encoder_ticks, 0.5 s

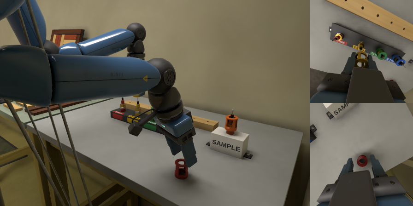R joints 13 -38 123 -3 -65 10, 267 -272 911, 32 -13 -94, -38 -92 0, 54. L joints -23 10 99 0 -109 34, 457 58 986, 0 0 -100, 20 -98 0, 35. Torso joints 830. Base. Camera -167 -515 1203, 76 58 -30, 61 -79 0
2199,1614,3449,2008,1308,2165,54,1790,2156,3177,2049,809,2438,35,830,0,0,2048

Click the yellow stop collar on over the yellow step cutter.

2198,1614,3449,2008,1308,2165,54,1806,2160,3078,2050,904,2433,0,830,0,0,2048
